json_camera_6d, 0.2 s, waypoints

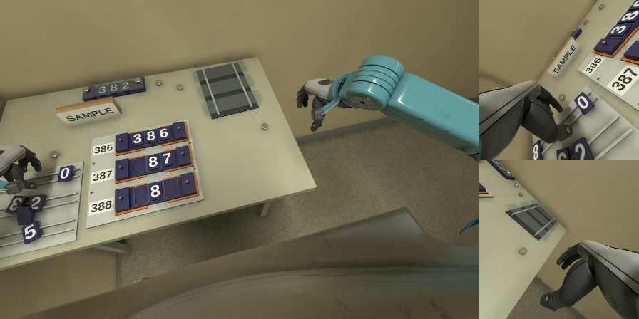R 181 -119 583, 0 47 88, -26 -85 46, 66, tips 15 6 125, 21 87 125, 4 87 125. L -505 41 540, -14 50 85, 23 85 -47, 20, tips 15 -23 124, 16 -71 126, 7 -44 74. Base. Camera 556, 0 -47 -88
{"right": {"position": [0.181, -0.119, 0.583], "rotation": [-0.966, 0.228, -0.119, -0.257, -0.851, 0.458], "gripper": 0.066, "thumb": [0.015, 0.006, 0.125], "index": [0.021, 0.087, 0.125], "middle": [0.004, 0.087, 0.125]}, "left": {"position": [-0.505, 0.041, 0.540], "rotation": [0.962, -0.133, 0.239, 0.234, 0.853, -0.466], "gripper": 0.020, "thumb": [0.015, -0.023, 0.124], "index": [0.016, -0.071, 0.126], "middle": [0.007, -0.044, 0.074]}, "base": [0.000, 0.000, 0.000]}

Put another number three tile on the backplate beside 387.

{"right": {"position": [0.181, -0.118, 0.583], "rotation": [-0.966, 0.228, -0.119, -0.257, -0.851, 0.457], "gripper": 0.066, "thumb": [0.015, 0.006, 0.125], "index": [0.021, 0.088, 0.125], "middle": [0.004, 0.087, 0.125]}, "left": {"position": [-0.507, 0.046, 0.533], "rotation": [0.997, 0.024, 0.076, 0.016, 0.876, -0.482], "gripper": 0.029, "thumb": [0.015, -0.016, 0.124], "index": [0.016, -0.077, 0.126], "middle": [0.007, -0.044, 0.074]}, "base": [0.000, 0.000, 0.000]}
